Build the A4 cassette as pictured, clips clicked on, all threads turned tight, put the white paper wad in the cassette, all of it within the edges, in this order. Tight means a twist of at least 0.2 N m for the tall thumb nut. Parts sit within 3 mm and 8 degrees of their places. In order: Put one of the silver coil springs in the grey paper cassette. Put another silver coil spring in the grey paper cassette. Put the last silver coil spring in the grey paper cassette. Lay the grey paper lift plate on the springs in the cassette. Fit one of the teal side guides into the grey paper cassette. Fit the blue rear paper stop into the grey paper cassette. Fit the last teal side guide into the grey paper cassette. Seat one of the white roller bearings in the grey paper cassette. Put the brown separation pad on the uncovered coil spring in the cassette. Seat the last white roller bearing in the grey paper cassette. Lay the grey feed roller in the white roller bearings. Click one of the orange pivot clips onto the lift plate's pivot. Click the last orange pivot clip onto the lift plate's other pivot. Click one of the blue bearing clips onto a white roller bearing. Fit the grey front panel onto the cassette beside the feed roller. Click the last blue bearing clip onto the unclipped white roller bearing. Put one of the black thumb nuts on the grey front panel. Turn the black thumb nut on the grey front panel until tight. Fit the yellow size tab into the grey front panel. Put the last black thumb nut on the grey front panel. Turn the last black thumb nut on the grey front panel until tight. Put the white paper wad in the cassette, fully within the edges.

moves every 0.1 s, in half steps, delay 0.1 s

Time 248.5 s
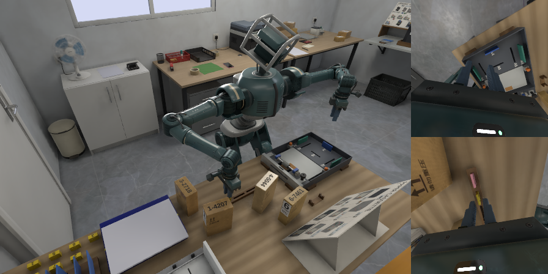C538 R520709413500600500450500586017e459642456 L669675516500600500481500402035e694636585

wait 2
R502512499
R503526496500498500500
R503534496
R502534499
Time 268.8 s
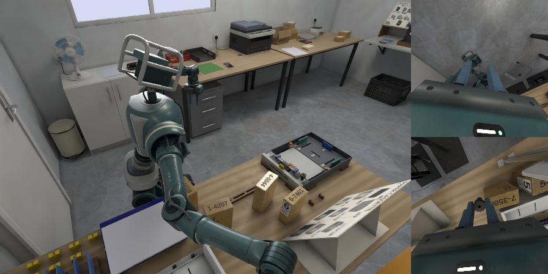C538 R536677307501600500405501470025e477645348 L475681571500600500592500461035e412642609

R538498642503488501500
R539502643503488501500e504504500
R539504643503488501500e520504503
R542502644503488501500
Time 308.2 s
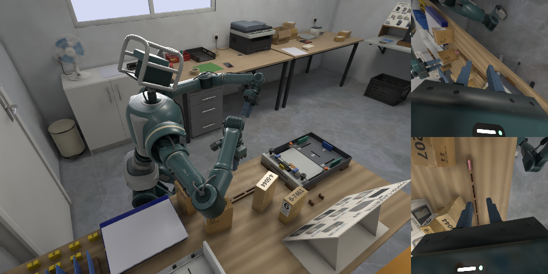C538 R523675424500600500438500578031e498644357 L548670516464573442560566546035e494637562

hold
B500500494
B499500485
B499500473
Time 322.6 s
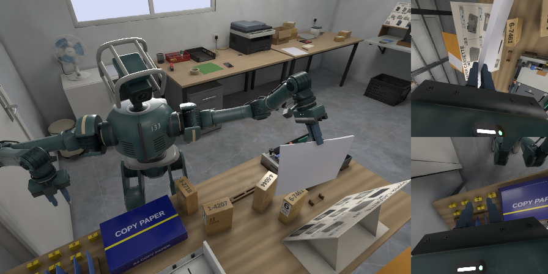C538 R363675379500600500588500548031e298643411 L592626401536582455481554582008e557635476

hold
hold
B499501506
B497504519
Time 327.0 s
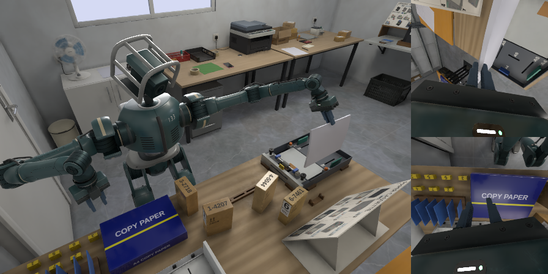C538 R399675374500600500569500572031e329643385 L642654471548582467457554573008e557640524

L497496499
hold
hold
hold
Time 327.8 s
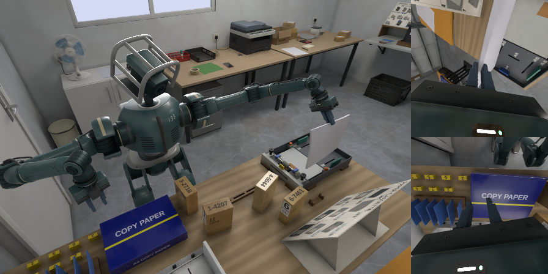C538 R399675374500600500569500572031e329643385 L642654471548582467457554572008e557640524

L500496500
hold
hold
hold
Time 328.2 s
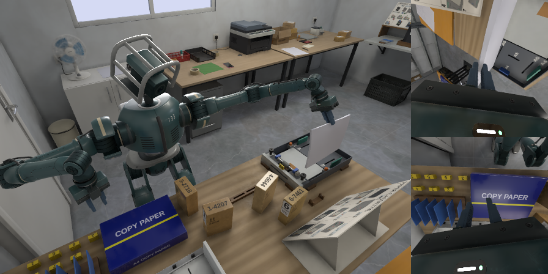C538 R399675374500600500569500572031e329643385 L642654471548582467457554572008e557640524

hold
hold
hold
hold
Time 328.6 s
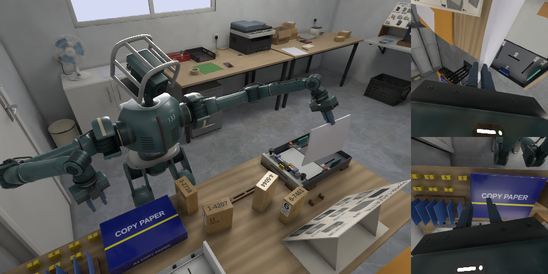C538 R399675374500600500569500572031e329643385 L642654471548582467457554573008e557640524

hold
hold
hold
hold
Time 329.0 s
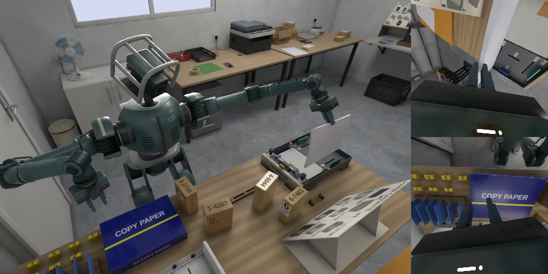C538 R399675374500600500569500572031e329643385 L642654471548582467457554573008e557640524

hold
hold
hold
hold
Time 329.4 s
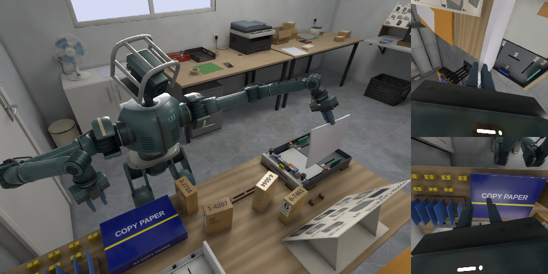C538 R399675374500600500569500572031e329643385 L642654471548582467457554572008e557640524

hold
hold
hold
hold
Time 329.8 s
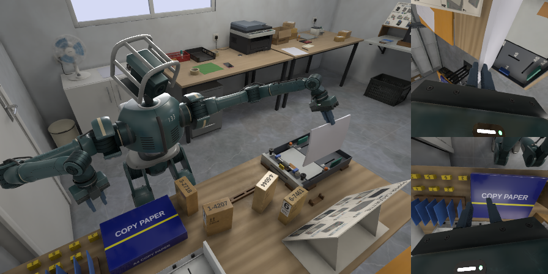C538 R399675374500600500569500572031e329643385 L642654471548582467457554573008e557640524

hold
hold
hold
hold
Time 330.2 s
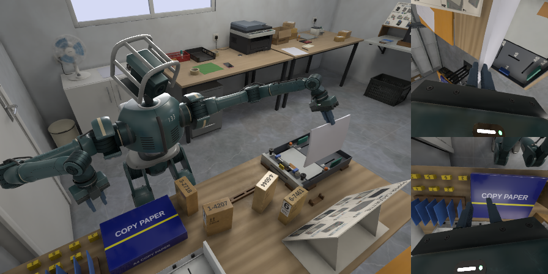C538 R399675374500600500569500572031e329643385 L642654471548582467457554572008e557640524

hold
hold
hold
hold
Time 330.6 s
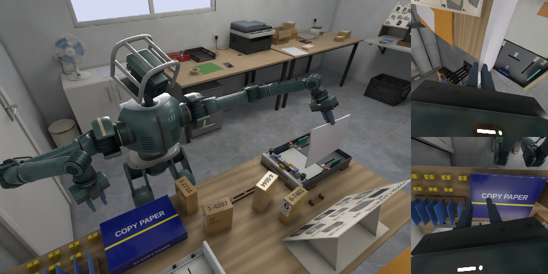C538 R399675374500600500569500572031e329643385 L642654471548582467457554572008e557640524

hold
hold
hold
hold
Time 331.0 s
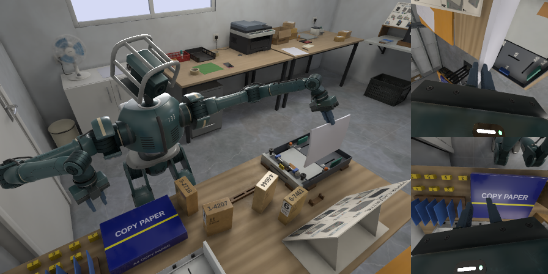C538 R399675374500600500569500572031e329643385 L642654471548582467457554573008e557640524

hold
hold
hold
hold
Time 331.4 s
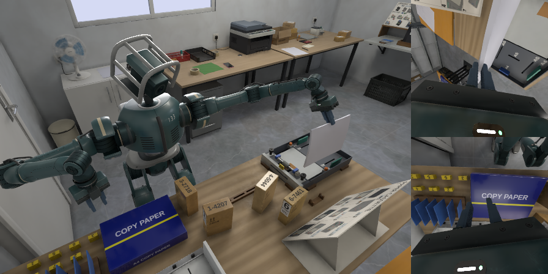C538 R399675374500600500569500572031e329643385 L642654471548582467457554573008e557640524

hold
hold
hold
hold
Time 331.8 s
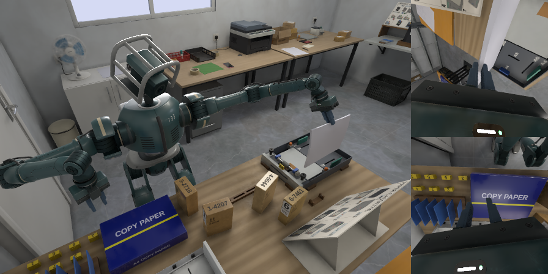C538 R399675374500600500569500572031e329643385 L642654471548582467457554573008e557640524

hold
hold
L499508498
L500522496
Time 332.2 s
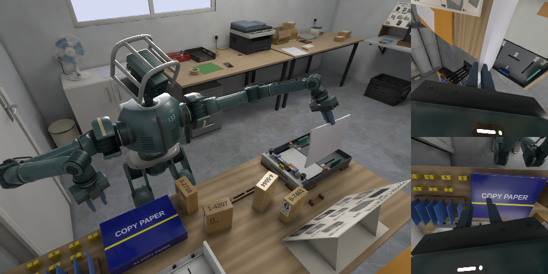C538 R399675374500600500569500572031e329643385 L642654471548582467457554573008e557640524

L499540498
L498552501
L497560506
L493562513
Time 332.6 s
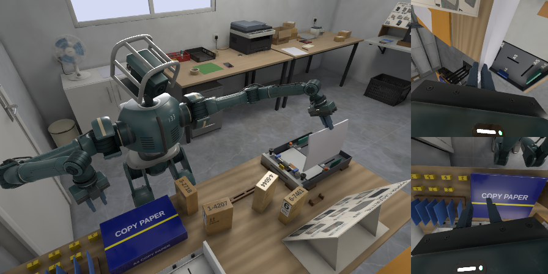C538 R399675374500600500569500572031e329644385 L642662470548582467457554573008e556642526

L483552528
L474542544500500500500
L470536553e468538550
L468532554e470540544
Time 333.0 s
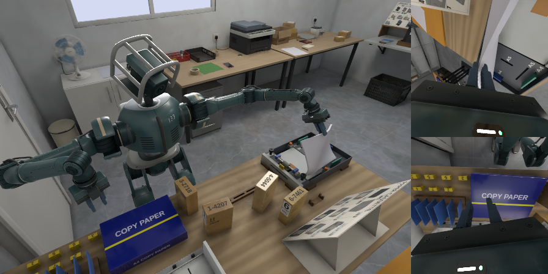C538 R399675374500600500569500572031e329643385 L639673476548582467457554572008e552647534

L469538552
L472544548
L475550546
L477550540
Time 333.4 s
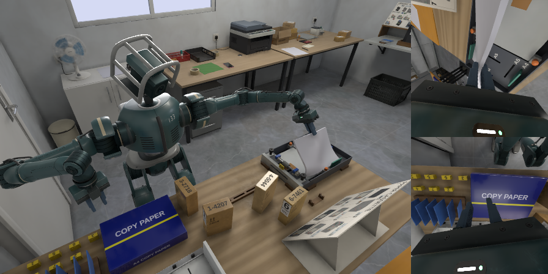C538 R399675374500600500569500572031e329644385 L633681486547582467457554572008e545655543

L479556537
L479558532e470528524
L482558529
L485560527
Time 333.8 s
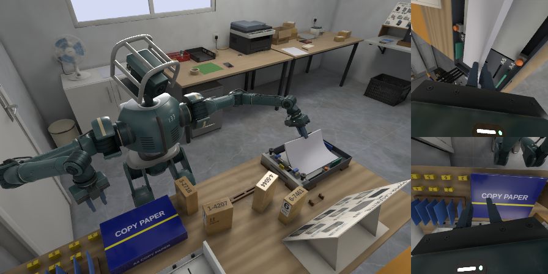C538 R399675374500600500569500572031e329643385 L628693494547582467457554573008e538661550

L488560523
L488558520500500500500
L491544512
L495530507
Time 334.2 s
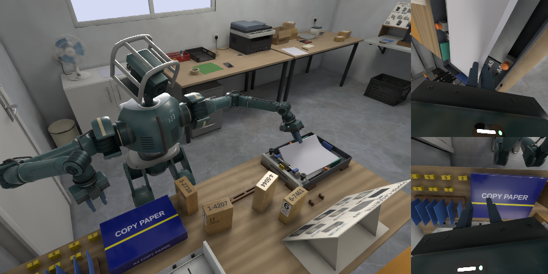C538 R399675374500600500569500572031e329643385 L625705499547582467457554573008e533664553

L497516504
hold
L498502501
hold
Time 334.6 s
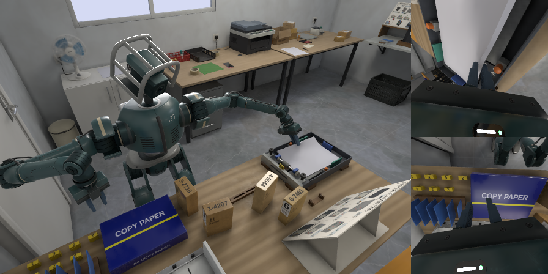C538 R399675374500600500569500572031e328643385 L625710500548582467457554573008e532665554

L500500500
hold
hold
L500500500500500500512
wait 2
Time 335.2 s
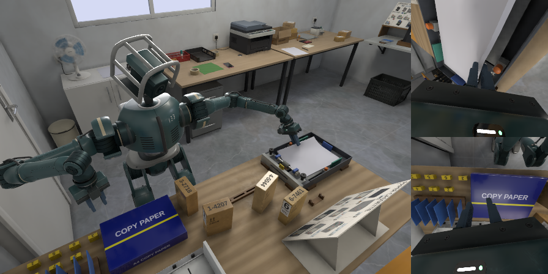C538 R399675374500600500569500572031e329643385 L625710500548582467457554573013e532665554

hold
L497492502
L490482506e491508505
L484470512e484510509
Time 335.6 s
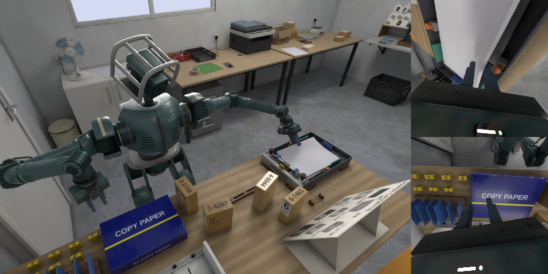C538 R399675374500600500569500572031e329643385 L624709500548582467457554573020e532665554

L479458516
L478442522500500500504
L475422525
L475408530501500502504e488492511
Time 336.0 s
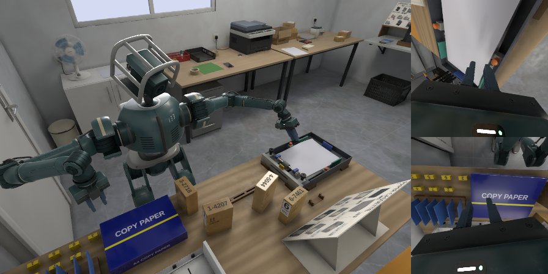C538 R399675374500600500569500572031e329643385 L620701504548581467458554572023e528666557

L474400531e492494507
L477410529e497494504
L480426522500500500500
L487454514
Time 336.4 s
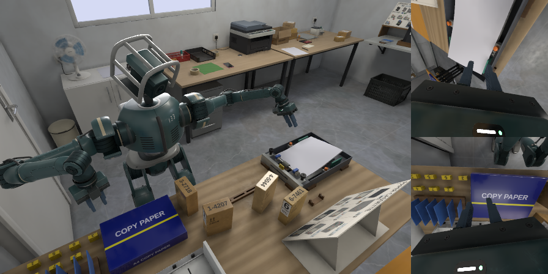C538 R399675374500600500569500572031e329643385 L615681510548582467457554573027e526664558

L494478506
L501496502500500500503
hold
hold
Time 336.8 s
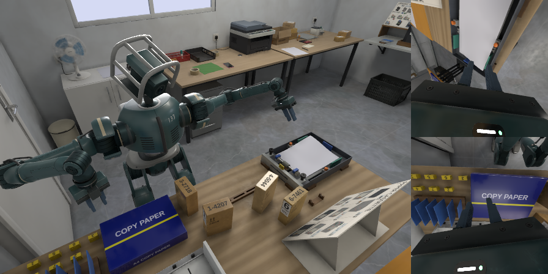C538 R399675374500600500569500572031e329644385 L614675512548582467458554573030e526663559

hold
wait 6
L500502500 B503502500
B513509501
B524517502
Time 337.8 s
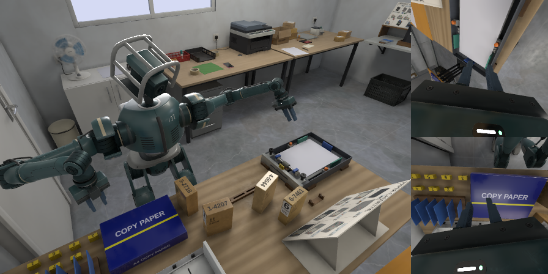C538 R400675374500600500569500572031e329644385 L614675511548582467458554573030e527663558

B531522503
B530520503
B520513502
hold
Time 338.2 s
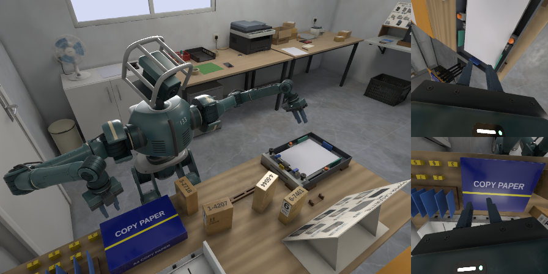C538 R414675368500600500569500573031e342644379 L628676507548582468457554573030e538663553

hold
hold
hold
hold
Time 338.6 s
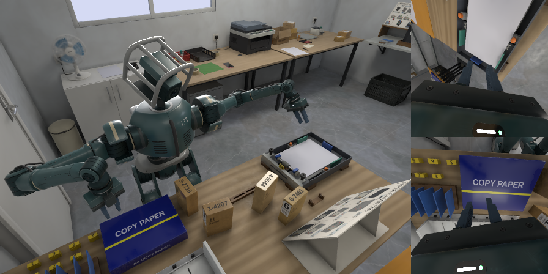C538 R414675367500600500569500572031e344644378 L628675506548582468457554572030e540663553

hold
L502508495507510501503
L502518487516522500510
L506532478528536501500
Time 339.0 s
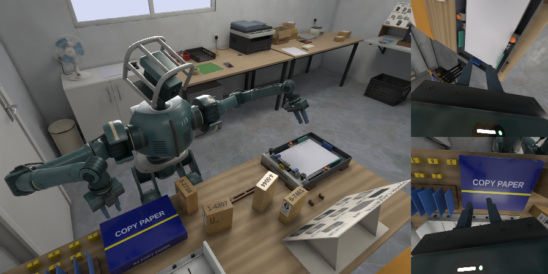C538 R414675367500600500569500573031e344644378 L628676506546583468460551576036e540663553

L507544471537548500508
L507550468540558503500
L507552468540562505508
L508552466536564507500e545478466
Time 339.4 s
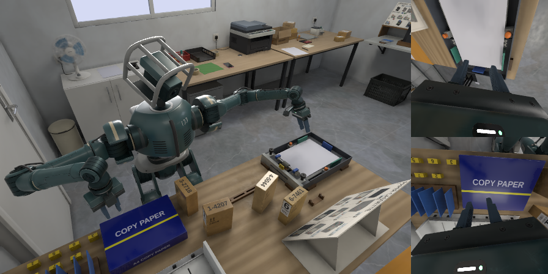C538 R414675367500600500569500573031e344644378 L629686500535591476491528595052e546658550

L508550466534566508507e545482461
L508548466533566509500
L507550467529566511508
L507552467526568513500
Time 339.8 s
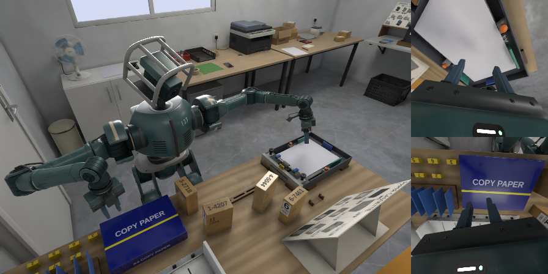C538 R414675367500600500569500573031e344644378 L631696493520597486536506593068e556653542

L507550468524568514507
L507550468522568515500
L506552469518564515500
L505552476511546512500
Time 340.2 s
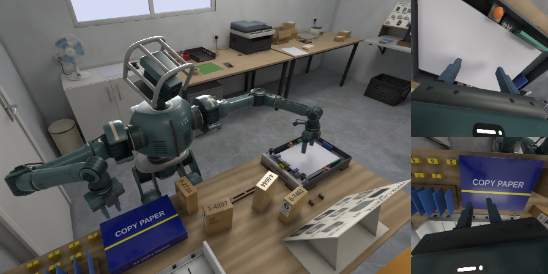C538 R414675367500600500569500573031e344644378 L633707486505600497576498565079e565648530

L503548489506526506500
L503528496
L500510500500502500500
hold
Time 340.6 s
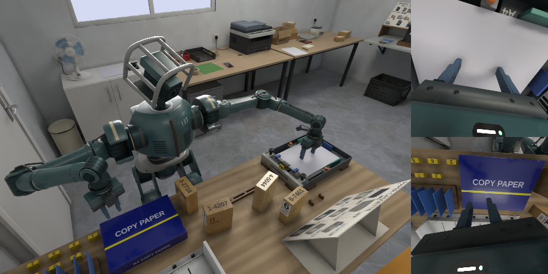C538 R414675367500600500569500573031e344644378 L633715484500600500586500551079e570647522

L500500500
hold
L500502500
L500506500
L500510500
L500510500
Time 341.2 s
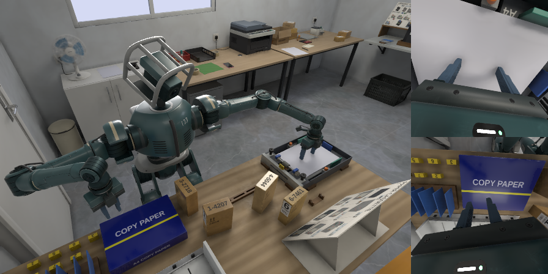C538 R414675367500600500569500573031e344644378 L633716484500600500586500552079e570647522

L500508500
L500510500
hold
hold
L506510499500502500500
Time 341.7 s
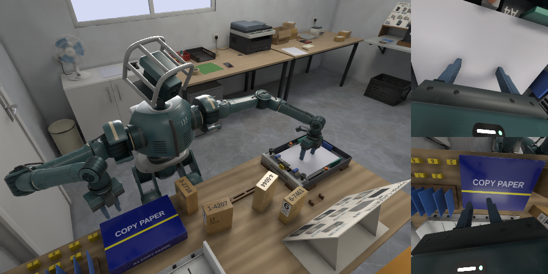C538 R414675367500600500569500573031e344644378 L633717484500600500586500552078e570647522

L510510497
L511510496500504500500
L513510495
hold
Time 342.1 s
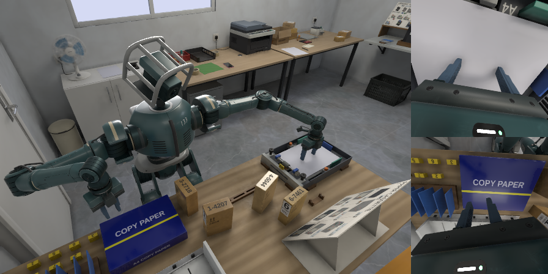C538 R414675367500600500569500573031e344644378 L634717483500600500586500550078e570647520

hold
hold
L503486501
L503460501
L500428500
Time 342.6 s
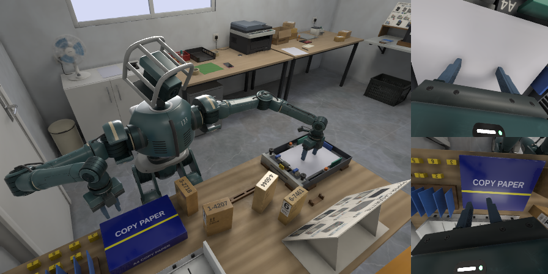C538 R414675367500600500569500572031e344644378 L635716483500600500587500550079e571647519

L497410499
L500404500
L501408502
L500422500
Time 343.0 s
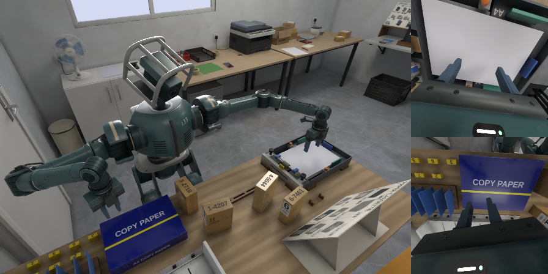C538 R414675367500600500569500572031e344644378 L636699483500600499587500550079e570646521

L497442499
L500466500
L500484500
hold
